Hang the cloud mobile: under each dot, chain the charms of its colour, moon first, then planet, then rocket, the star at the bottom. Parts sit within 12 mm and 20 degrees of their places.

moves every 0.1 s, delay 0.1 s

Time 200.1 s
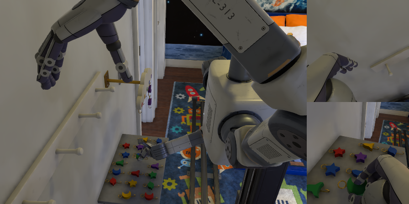C532 R482762528442581508514500599006t515532624i515562625m507544568r490540560l479540555e584701515 L476551349500600500600500500096t515512623i521394624m504394625r487393622l472396602e558557328

R518447507503500520500
R517448507503500520500m500500497l500501498
R517447507503500520500r499501498
R517447508503500520500
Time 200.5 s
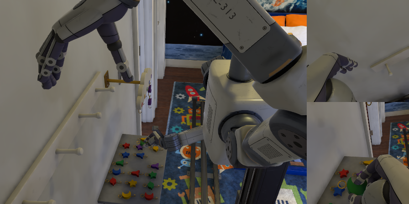C532 R488741531424564510514500599006t515532625i515562625m507544565r490541558l479540552e599694520 L476551349500600500600500500096t515512623i521394624m504394625r487393622l472396602e558557328

R518448507503500520500
R517448508503500520500m500501499r500502499l500501499e529476509
R517448507503500520500e526476509
R516448508504499520500
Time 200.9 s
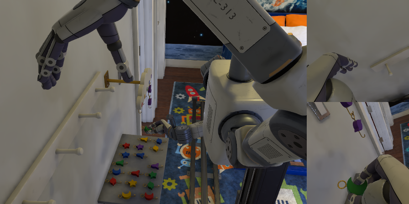C532 R495720534410542512514501599007t515532625i515562625m507544563r490542556l478541551e612685523 L476551349500600500600500500096t515512623i521394624m504394625r487393622l472396602e558557328

R516448507504500520500
R516449507503500520500
R516449507503500520500
R515454507503500518500
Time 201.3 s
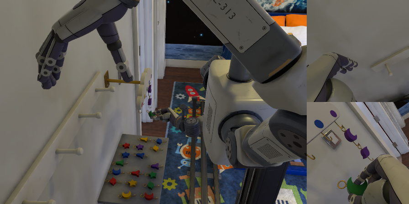C532 R500702536403521513513500599007t515532625i515562625m507545563r490543556l478542551e620676525 L476551349500600500600500500096t515512623i521394624m504394625r487393622l472396602e558557328

R511463506502500515500
R507476504501500510500
R503489502
R501497500
